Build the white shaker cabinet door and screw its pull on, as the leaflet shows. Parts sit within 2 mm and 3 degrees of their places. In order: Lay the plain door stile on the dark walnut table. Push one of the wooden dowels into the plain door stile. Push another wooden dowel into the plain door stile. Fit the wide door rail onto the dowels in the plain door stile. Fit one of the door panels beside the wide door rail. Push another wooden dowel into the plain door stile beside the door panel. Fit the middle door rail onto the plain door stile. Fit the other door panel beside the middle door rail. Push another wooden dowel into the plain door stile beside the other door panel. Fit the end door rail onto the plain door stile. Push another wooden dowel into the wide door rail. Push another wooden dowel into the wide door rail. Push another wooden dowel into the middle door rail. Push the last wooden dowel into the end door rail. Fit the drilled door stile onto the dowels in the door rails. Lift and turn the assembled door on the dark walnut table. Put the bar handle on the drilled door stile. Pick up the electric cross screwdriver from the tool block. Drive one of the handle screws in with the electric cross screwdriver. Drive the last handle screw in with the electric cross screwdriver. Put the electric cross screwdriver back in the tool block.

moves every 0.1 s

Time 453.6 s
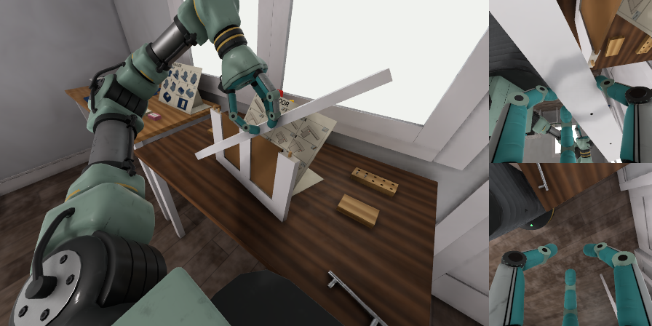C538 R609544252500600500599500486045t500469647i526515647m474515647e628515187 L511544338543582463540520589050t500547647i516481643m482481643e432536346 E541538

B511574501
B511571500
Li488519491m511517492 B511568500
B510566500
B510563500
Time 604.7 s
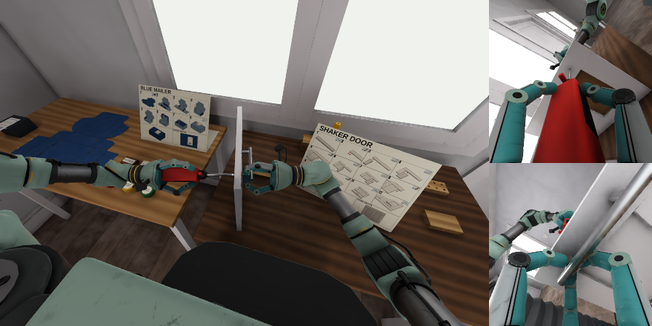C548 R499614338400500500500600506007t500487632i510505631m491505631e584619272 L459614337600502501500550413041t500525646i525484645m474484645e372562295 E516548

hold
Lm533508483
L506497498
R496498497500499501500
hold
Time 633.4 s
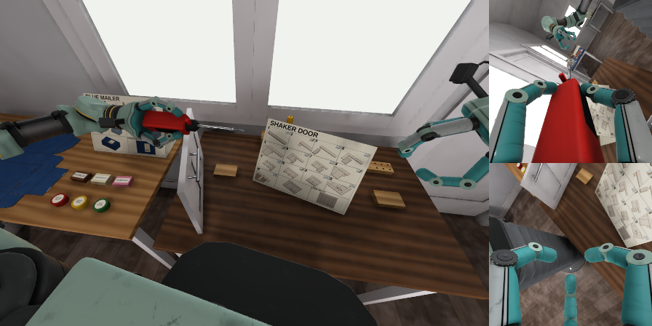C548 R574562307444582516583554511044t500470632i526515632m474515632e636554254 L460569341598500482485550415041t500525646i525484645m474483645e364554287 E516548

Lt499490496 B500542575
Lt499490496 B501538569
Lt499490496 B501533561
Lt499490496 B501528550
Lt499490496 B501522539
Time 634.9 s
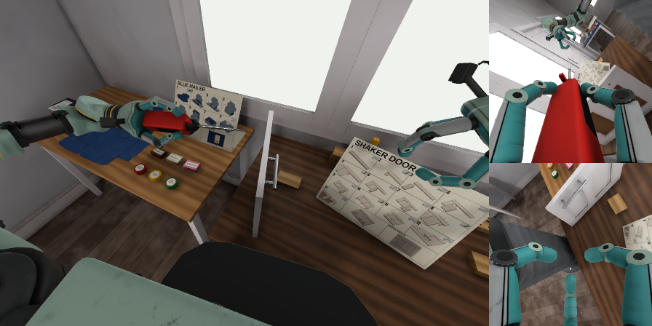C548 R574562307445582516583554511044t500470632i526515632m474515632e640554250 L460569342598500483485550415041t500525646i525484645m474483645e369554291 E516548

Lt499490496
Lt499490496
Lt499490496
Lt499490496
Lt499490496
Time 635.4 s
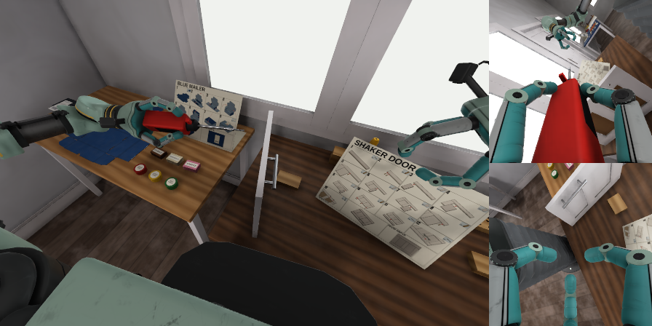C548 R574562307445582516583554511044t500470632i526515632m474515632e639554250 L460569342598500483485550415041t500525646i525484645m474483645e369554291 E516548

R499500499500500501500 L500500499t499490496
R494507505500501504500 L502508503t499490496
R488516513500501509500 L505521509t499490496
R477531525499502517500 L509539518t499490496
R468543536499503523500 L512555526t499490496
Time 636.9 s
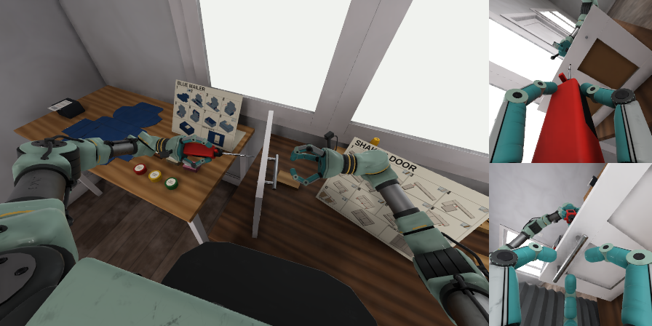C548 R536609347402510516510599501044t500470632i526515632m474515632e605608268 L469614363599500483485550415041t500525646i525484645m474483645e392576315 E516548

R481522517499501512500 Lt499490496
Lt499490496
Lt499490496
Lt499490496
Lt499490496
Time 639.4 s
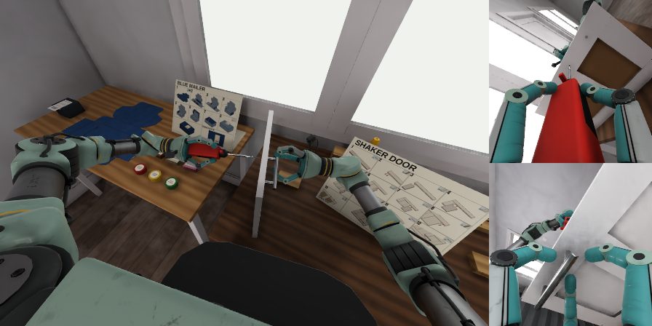C548 R523614354402500518501600504044t500470632i526515632m474515632e593613273 L473614362599502483485550415041t500525646i525484645m474483645e393574316 E516548

R491496500 Lt499490496
R495496499 Lt499490496
R497496499 Lt499490496
Lt499490496
Lt499490496
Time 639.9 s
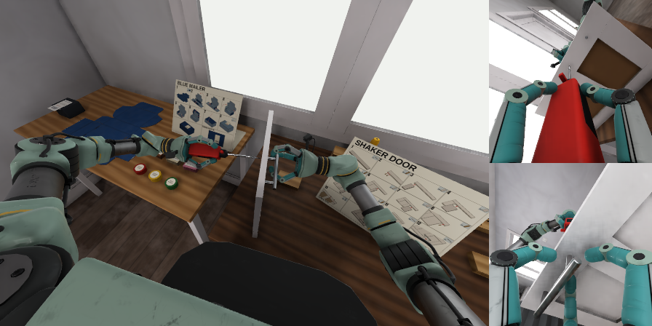C548 R521613354402501518501600504044t500470632i526515632m474515632e592614274 L474614362599502483485550415041t500525646i525484645m474483645e393574316 E516548

Lt499490496
Lt499490496
Lt499490496
Lt499490496
Lt499490496
Lt499490496
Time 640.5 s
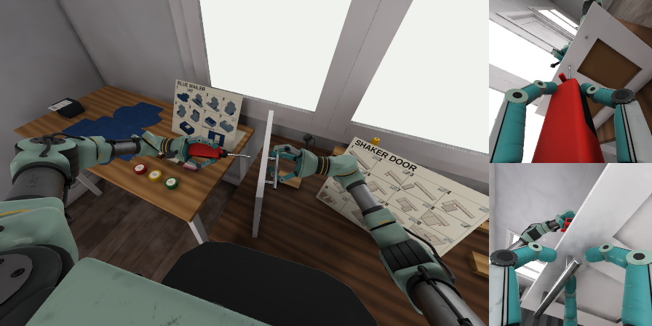C548 R521613354402500518501600504044t500470632i526515632m474515632e592614274 L474614362599502483485550415041t500525646i525484645m474483645e393574316 E516548

Lt499490496
Lt499490496
Lt499490496
Lt499490496
Lt499490496
Lt499490496
Rt500501500i497498500m503498500 Lt499490496
Rt500502500i496498500m504498500 Lt499490496
Rm504498500 Lt499490496
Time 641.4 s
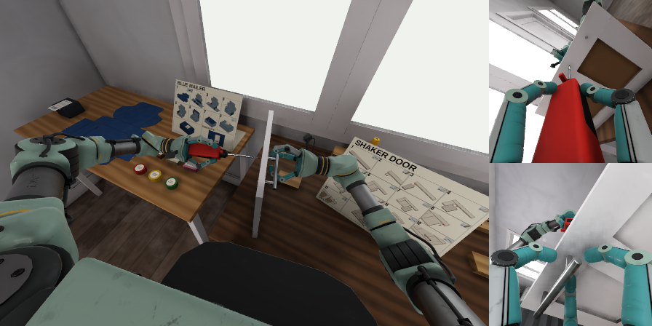C548 R521613354402500518501600504040t500471632i524514632m476514632e592614274 L474614362599502483485550415041t500525646i525484645m474483645e393574316 E516548

Rt500506500i496498500m504498500 Lt499490496
Ri496498500m504498500 Lt499490496
Ri496498500m504498500 Lt499490496
Rt500503500i496498500m504497500 Lt499490496
Rt500503500i496498500m504497500 Lt499490496
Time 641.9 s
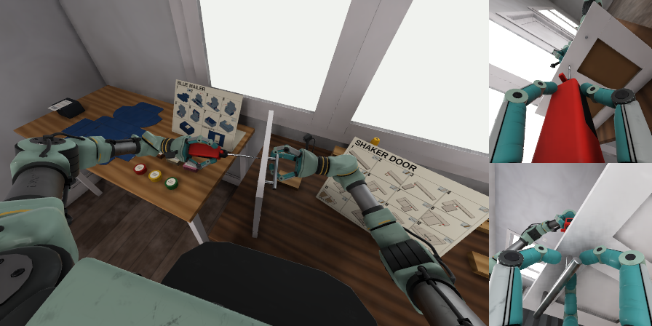C548 R521613354402500518501600504029t500477632i519512632m481511632e592614274 L474614362599502483485550415041t500525646i525484645m474483645e393574316 E516548

Rt500503500i496498500m504497500 Lt499490496
Rt500504500i496497500m504498500 Lt499490496
Rt500504500i496497500m504498500 Lt499490496
Rt500504500i496497500m504498500 Lt499490496
Rt500504500i496498500m504498500 Lt499490496
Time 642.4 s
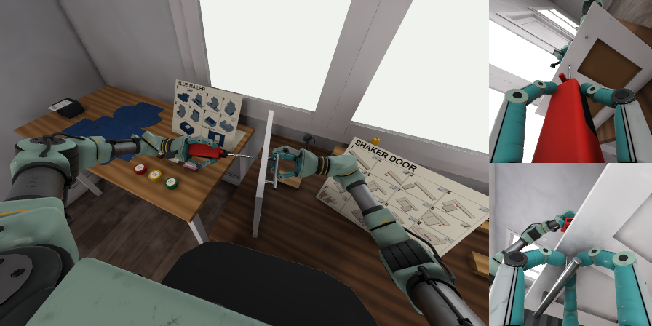C548 R521613354402501518501600504015t500483633i513508632m487507633e592614274 L474614362599502483485550415041t500525646i525484645m474483645e393574316 E516548

Rt500504500i496498500m504498500 Lt499490496
Rt500504500i496498500m501500500 Lt499490496
Rt500505500i501500500m500500499 Lt499490496
Rt500500499i499499499m502499499 Lt499490496
Rt500504496i492495494m510494494 Lt499490496
R500499498t500509493i485491488m516491488 Lt499490496
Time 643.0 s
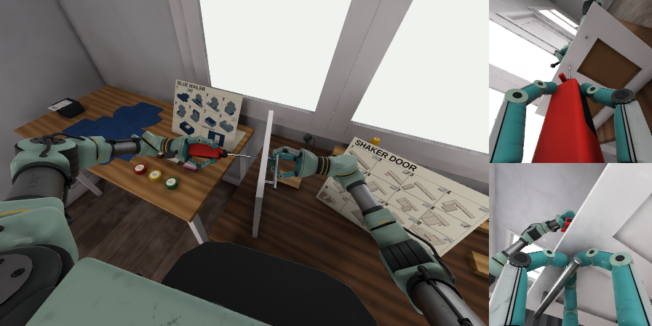C548 R521613354402501518501600504009t500487632i511506632m490506633e592614274 L474614362599502483485550415041t500525646i525484645m474483645e393574316 E516548

Ri486492489m514492489 Lt499490496
Ri486494490 Lt499490496
Lt499490496
Lt499490496
Lt499490496
Lt499490496
Lt499490496
Lt499490496
Lt499490496
Lt499490496
Lt499490496
Lt499490496
Lt499490496
Lt499490496
Lt499490496
Lt499490496
Lt499490496
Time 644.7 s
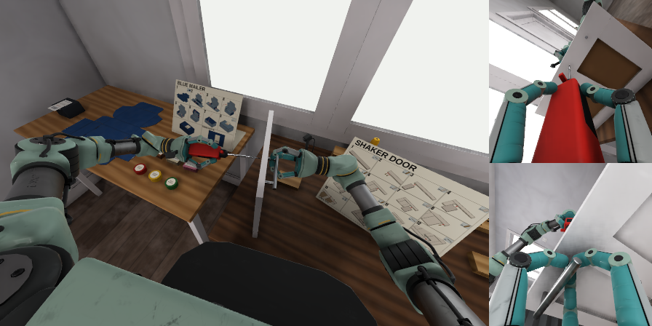C548 R521613354402501518501600504007t500488632i510505632m490505632e592614274 L474614362599502483485550415041t500525646i525484645m474483645e393574316 E516548

Rm514494490 Lt499490496
Lt499490496
Lt499490496
Lt499490496
Lt499490496
Lt499490496
Lt499490496
Lt499490496
Lt499490496
Lt499490496
R501499498 Lt499490496
Rt500508495i485495490 L503498498t499490496
R501500498 Lt499490496
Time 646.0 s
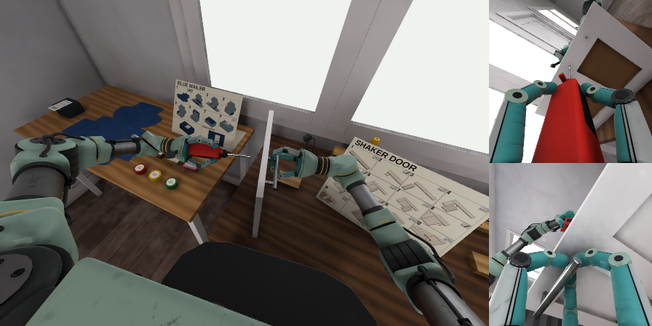C548 R521613354402501518501600504007t500488632i510505632m490505632e592614274 L474614362599502483485550415041t500525646i525484645m474483645e393574316 E516548

R501501498 L504497498t499490496
L504497499t499490496
R500501498 L504497499t499490496
R500501498t500509494i485494488m515494488 L504498498t499490496
Rt500510493i483492487m517493487 L503498498t499490496
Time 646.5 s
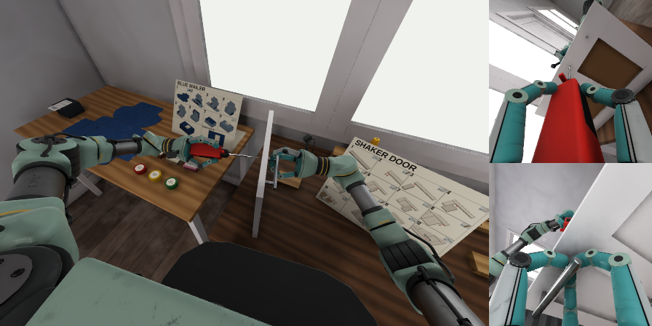C548 R521614354402500518501600504007t500488632i510506632m490505632e592614274 L475614362599502483485550415041t500525646i525484645m474483645e393574316 E516548

Rt500511492i482491485m519492485 L504498497t499490496
Rt500512492i481491484m520492484 L505497498t499490496
Rt500512491 L505497498t499490496
L505497498t499490496
L504498498t499490496
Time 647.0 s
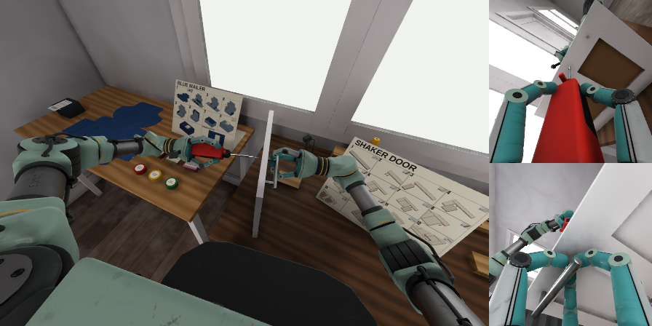C548 R521614354402500518501600503007t500488632i510506632m490505632e592614274 L476613361599502483485550415041t500525646i525484645m474483645e393575316 E516548

Lt499490496
Lt499490496
Lt499490496
Lt499490496
Lt499490496
Lt499490496
Lt499490496
Lt499490496
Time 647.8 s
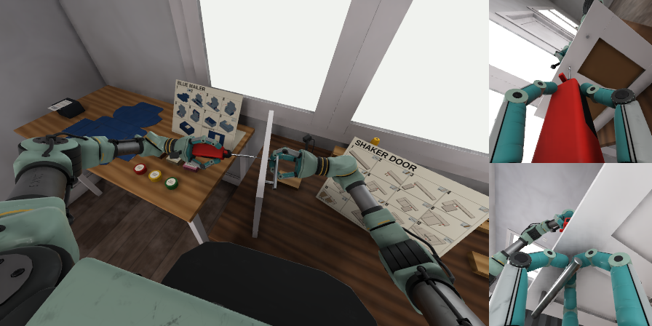C548 R521614354402500518501600503007t500488632i510506632m490505632e592614274 L477614361599502483485550415041t500525646i525484645m474483645e393575316 E516548

Lt499490496
L502497498t499490496m532509484
L504497497500501501500t499490496
L506497497t499490496
L507498497t499490496
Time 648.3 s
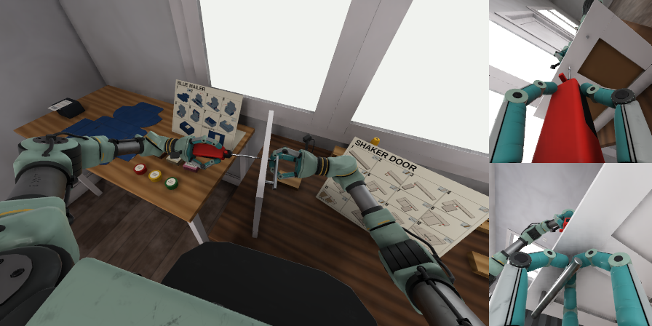C548 R521614354402500518501600503007t500488632i510506632m490505632e592614274 L477614361599502483484550415041t500525646i525484645m474483645e394574317 E516548

L508498497t499490496
L508497497t499490496
R500500498 L507497497t499490496
R499500498 L506497497t499490496
L505498497t499490496
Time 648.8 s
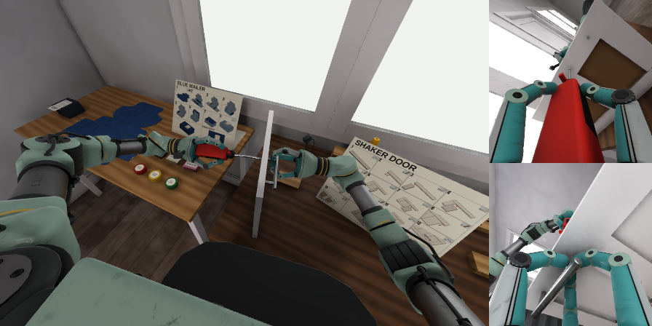C548 R521614354402500518501600503007t500488632i510506632m490505632e592614274 L480613361598502482484550415041t500525646i525484645m474483645e394575317 E516548

R498500498 L505498497t499490496
R496500499 L506498497t499490496i469510484
L507498497t499490496
R495499499m521493484 L507497497t499490496
Lt499490496i469510485
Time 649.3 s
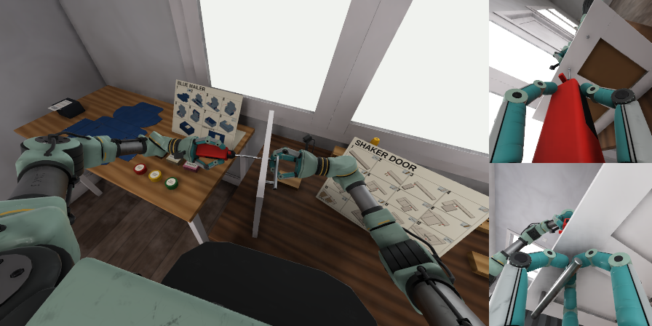C548 R521614354402500518501600503007t500488631i510506632m490505632e592614274 L480614361598503483484550415041t500525645i525484645m474483645e394575317 E516548

Lt499490496
Lt499490496
Lt499490496
Lt499490496
Lt499490496
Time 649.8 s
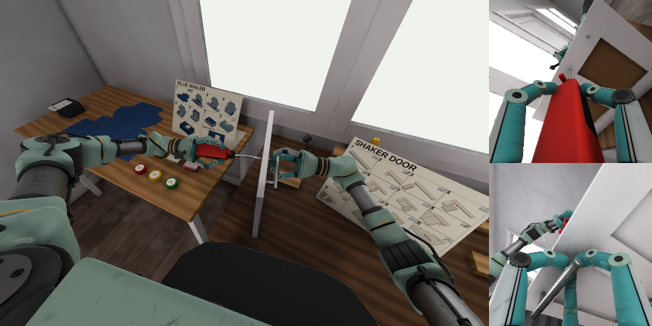C548 R521614354402501518501600503007t500488631i510506632m490506632e592614274 L480614361599503483484550415041t500525645i525484645m474484645e394575317 E516548

Lt499490496
Lt499490496
Lt499490496
Lt499490496
Rt500511493 Lt499490496
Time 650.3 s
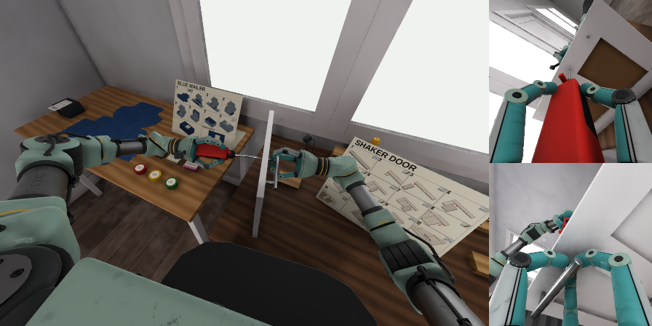C548 R521614354402501518501600503007t500488631i510506632m490506632e592614274 L480614361599503483484550415041t500525645i525484645m474484645e394575317 E516548

Lt499490496
Lt499490496
R495499499 L507498496t499490496
Lt499490496
Lt499490496
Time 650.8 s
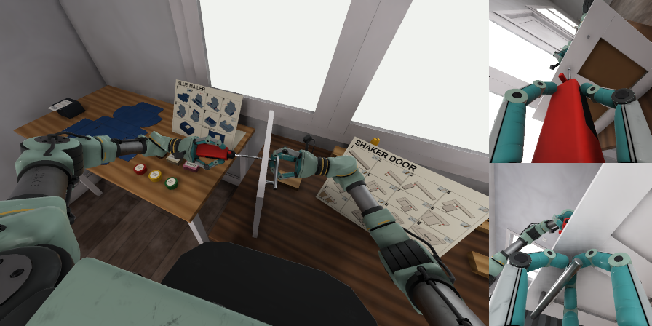C548 R521614354402501518501600503007t500488631i510506632m490506632e592614274 L480614361599503483484550415041t500525645i525484645m474484645e394575317 E516548

L507497497t499490496
Lt499490496
Lt499490496
Lt499490496
Lt499490496
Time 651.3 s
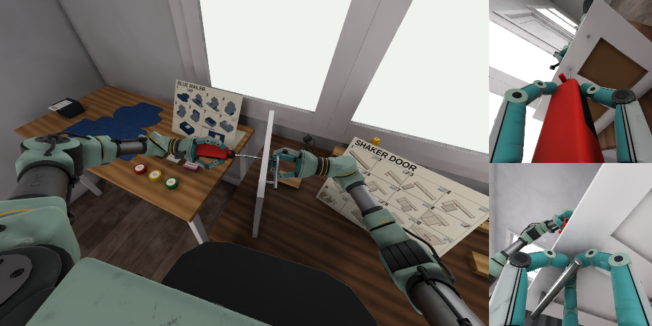C548 R521614354402501518501600503007t500488631i510506632m490506632e592614274 L481614361599503483484550415041t500525645i525484645m474484645e394575317 E516548

Lt499490496
Lt499490496
Lt499490496
Lt499490496
Lt499490496m533508485
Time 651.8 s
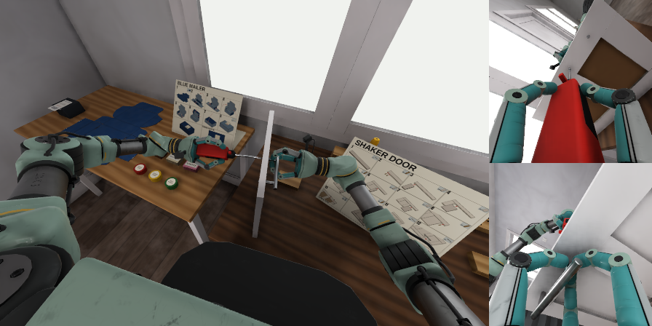C548 R521614354402501518501600503007t500488631i510506632m490506632e592614274 L481614361599503483484550415041t500525645i525484645m474484645e394575317 E516548

Lt499490496
Lt499490496
Lt499490496
L506498496t499490496
R496499498 L504498497t499490496
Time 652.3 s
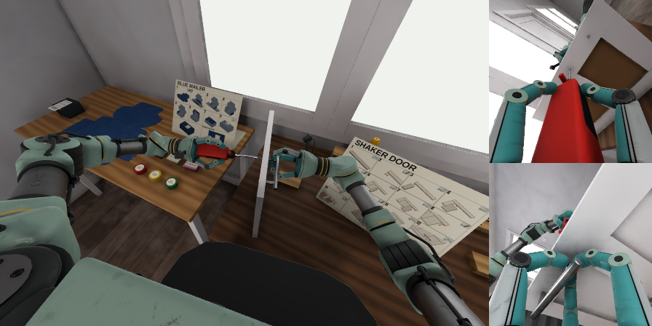C548 R521614354402501518501600503007t500488631i510506632m490506632e592614274 L481614361599503483484550415041t500525645i525484645m474483645e394575317 E516548

R497499498 L503498497t499490496
R498499498 L501497497t499490496
R499499498i481490484m521493483 L500497497t499490496
L499497498t499490496
R500499498 Lt499490496
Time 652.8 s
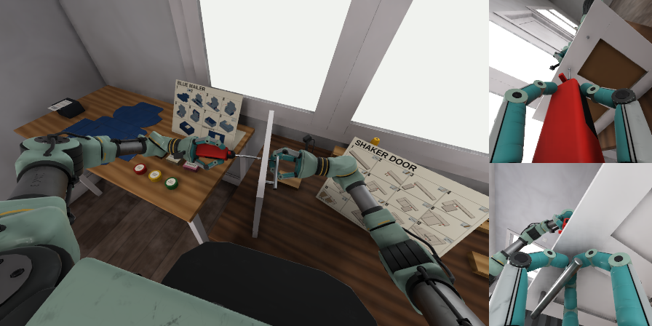C548 R521614354402500518501600503007t500488632i510506632m490506632e592614274 L480613360598502483484550415041t500525645i525484645m474483645e394575317 E516548

Lt499490496
Lt499490496
Lt499490496
Lt499490496
Lt499490496
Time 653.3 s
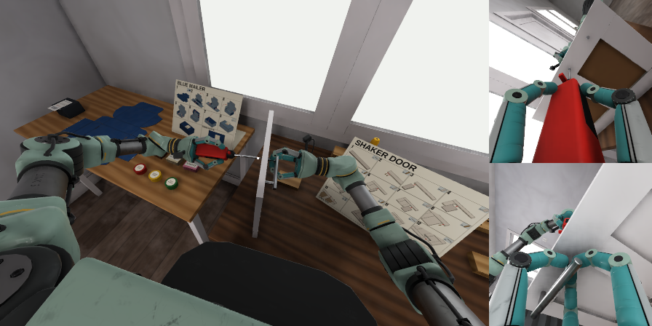C548 R521614354402500518501600503007t500488632i510506632m490506632e592614274 L480613361598502482484550415041t500525645i525484645m474483645e394575317 E516548

Lt499490496
Lt499490496
L500498498t499490496
Lt499490496
R500499498 L499498498t499490496
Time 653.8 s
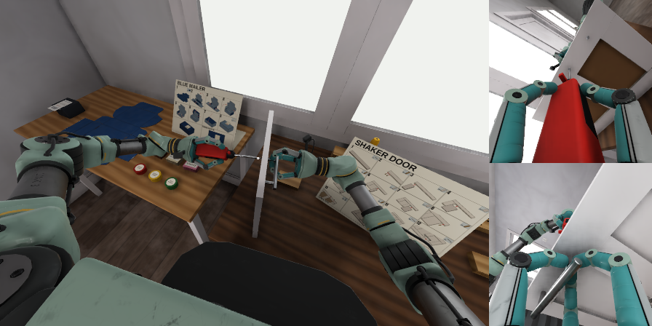C548 R521614354402500518501600503007t500488632i510506632m490506632e592614274 L480613361598502482484550415041t500525645i525484645m474483645e394575317 E516548

Lt499490496
R499498498 L498498499t499490496
Lt499490496
R499498498 L499498499t499490496
Lt499490496
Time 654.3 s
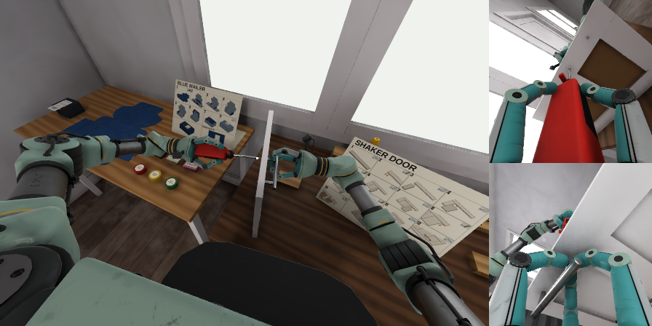C548 R521614354402501518501600503007t500488632i510506632m490506632e591614274 L479614361598502482484550415041t500525645i525484645m474483645e394575317 E516548

L500498498t499490496
Lt499490496
Lt499490496
Lt499490496
Lt499490496
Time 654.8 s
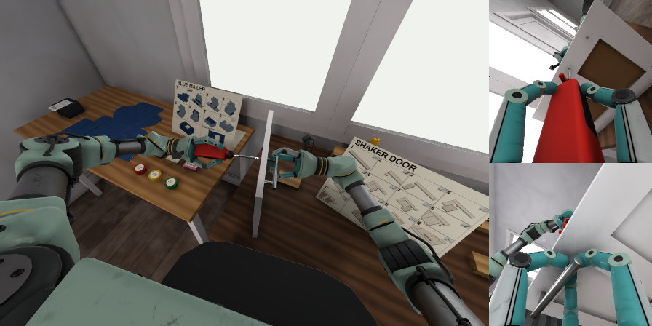C548 R520614354402501518501600503007t500488632i510506632m491506632e591614274 L479614361598502482484550415041t500525645i525484645m474483645e394575317 E516548

Lt499490496
Lt499490496m533509484
Lt499490496
Lt499490496
Lt499490496
Lt499490496
Lt499490496
L502498498t499490496
Lt499490496
L503497498t499490496
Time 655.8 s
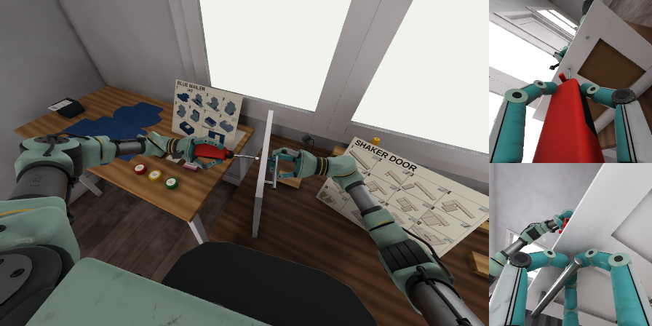C548 R520614354402501518501600503007t500488632i510506632m491506632e591614274 L479614361598502482484550415041t500525645i525484645m474483645e394575317 E516548

Lt499490496
L503497498t499490496
Lt499490496
R499499498 L504498497t499490496
L504498497t499490496
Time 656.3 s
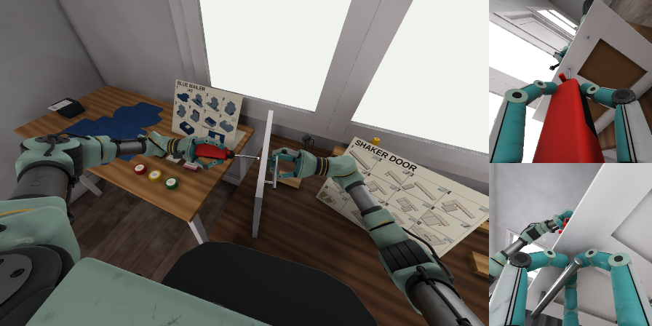C548 R520614354402501518501600503007t500488632i510506632m491506632e591614274 L480614361598502482484550415041t500525645i525484645m474483645e394575317 E516548

R498499498 L505498497t499490496
R497499499 L506497497t499490496
R495499499 L506497497t499490496
L507497497t499490496
Lt499490496
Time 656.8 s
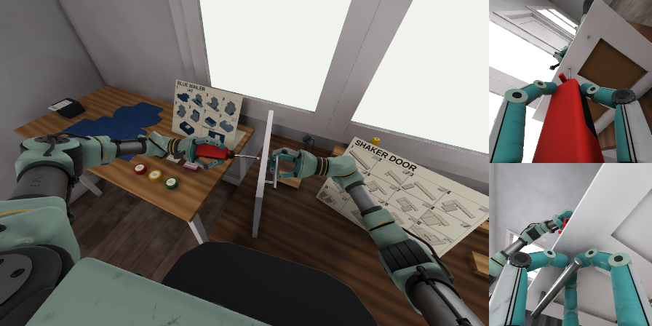C548 R521614354402501518501600503007t500488632i510506632m490506632e591614274 L480613361598502483484550415041t500525645i525484645m474483645e394575317 E516548

Lt499490496m533508484
Lt499490496
Lt499490496
Lt499490496
Lt499490496
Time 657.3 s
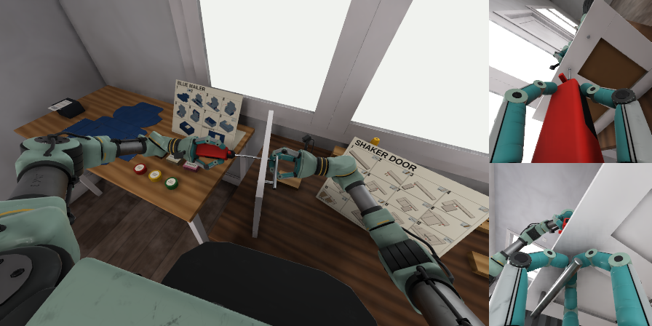C548 R521614354402501518501600503007t500488632i510506632m490506632e591614274 L480614361599503483484550415041t500525645i525484645m474483645e394575317 E516548

Lt499490496
Lt499490496
Lt499490496
Lt499490496
Lt499490496
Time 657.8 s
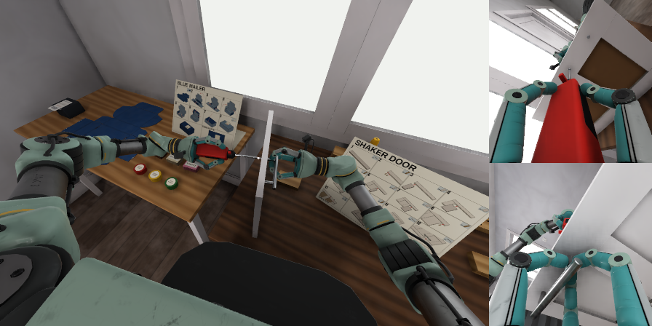C548 R521614354402501518501600503007t500488632i510506632m490506632e591614274 L480614361599503483484550415041t500525645i525484645m474483645e394575317 E516548

Lt499490496
Lt499490496
L507498496t499490496
Lt499490496
Lt499490496
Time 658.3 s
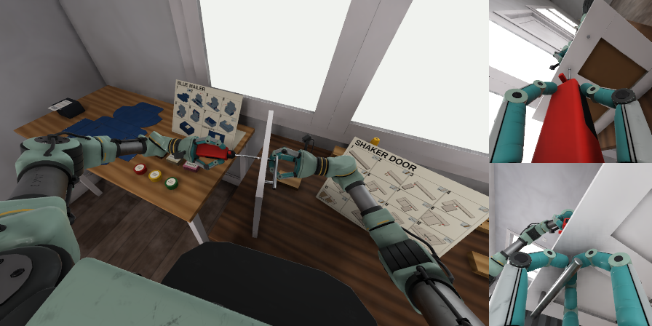C548 R521614354402501518501600503007t500488632i510506632m490506632e591614274 L480614361599503483484550415041t500525645i525484645m474483645e394575317 E516548

Lt499490496
Lt499490496
Lt499490496i470510486
Lt499490496
Lt499490496
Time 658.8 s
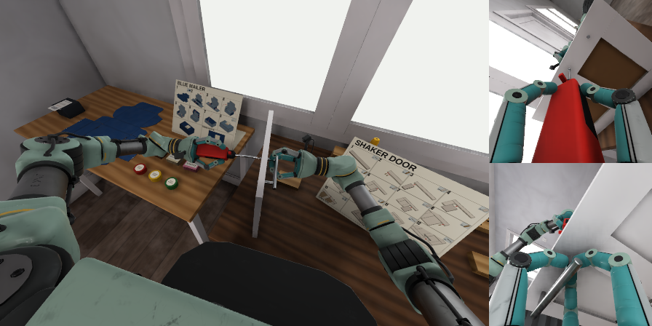C548 R521614354402501518501600503007t500488632i510506632m490506632e591614274 L480614361599503483484550415041t500525645i525484645m474483645e394575317 E516548

L507497497t499490496
Lt499490496
Lt499490496
Lt499490496
Lt499490496
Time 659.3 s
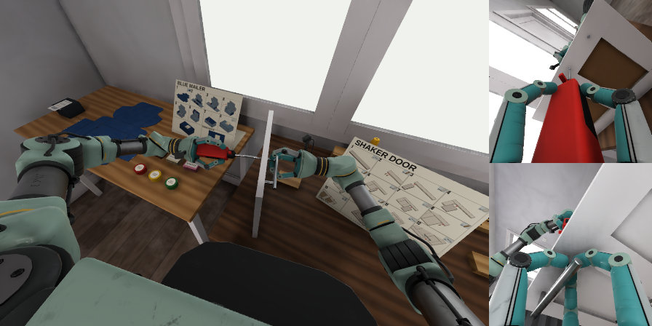C548 R521614354402501518501600503007t500488632i510506632m490506632e591614274 L481614361599503483484550415041t500525645i525484645m474483645e394575317 E516548

Lt499490496
Lt499490496
Lt499490496
Lt499490496
Lt499490496
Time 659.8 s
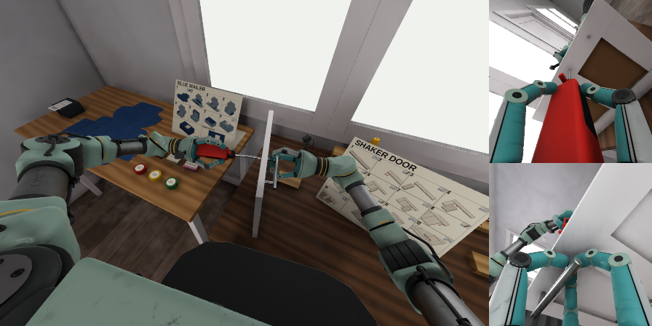C548 R521614354402501518501600503007t500488632i510506632m490506632e591614274 L481614361599503483484550415041t500525645i525484645m474483645e394575317 E516548

Lt499490496
Lt499490496
L507498496t499490496
Lt499490496
Lt499490496
